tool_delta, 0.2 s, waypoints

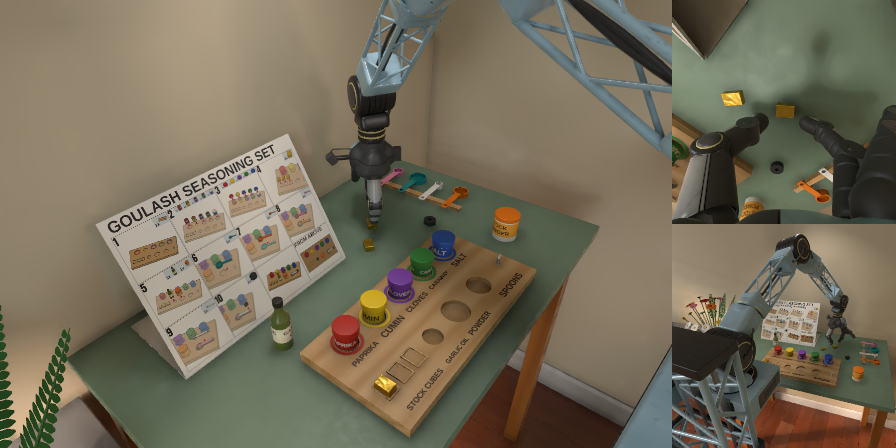R 56 628 957, 0 100 -1, -5 1 100, 41, tips 0 -33 176, 30 125 157, 0 31 178, -30 125 157. Camera 686, -3 58 82, 100 5 0

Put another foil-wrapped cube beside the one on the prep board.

R502502511499500500501t500500500i500500500m500500500r500500500
